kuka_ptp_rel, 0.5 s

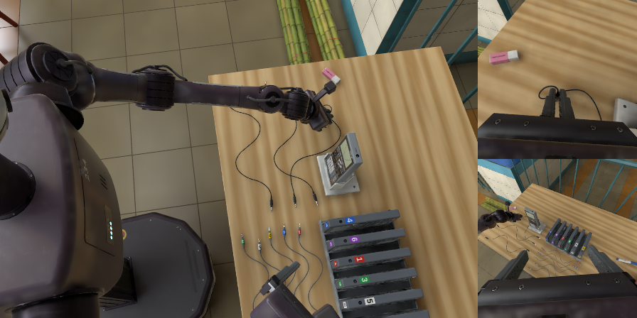R joints 1 101 35 137 -67 13 -58, 445 -230 483, 61 31 -73, 48 -88 3, 110. L joints 32 18 -30 53 -8 -40 -135, 713 264 32, 63 11 -77, 18 -98 0, 6. Torso joints 831. Base. Camera 319 -222 1141, 8 35 -93, 97 -23 0

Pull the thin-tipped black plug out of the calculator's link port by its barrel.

L: PTP_REL {A1 0.10, A2 -0.08, A3 -0.09, A4 -0.14, A5 0.03, A6 -0.03, A7 -0.02}
L: GRIP(30.5)
